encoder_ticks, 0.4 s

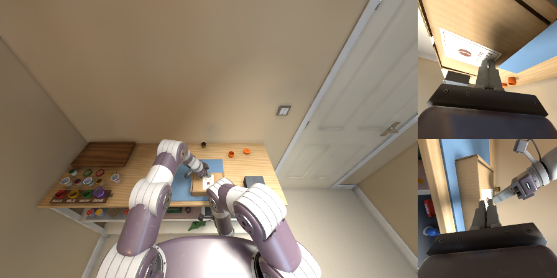R joints -38 48 75 75 17 -88 94, 407 -3 103, 89 32 -31, 29 12 95, 7. L joints -10 69 6 80 -112 -29 54, 542 0 92, 13 -48 -87, 96 26 0, 5. Torso joints 887. Base. Camera 25 0 908, 73 0 -69, 0 -100 0
1618,2593,2899,2898,2240,1041,3120,7,1932,2834,2111,2955,776,1717,2657,5,887,0,0,2048

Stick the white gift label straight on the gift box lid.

1729,2684,2884,2831,2046,1059,3070,8,1931,2835,2111,2955,776,1718,2657,7,887,0,0,2048
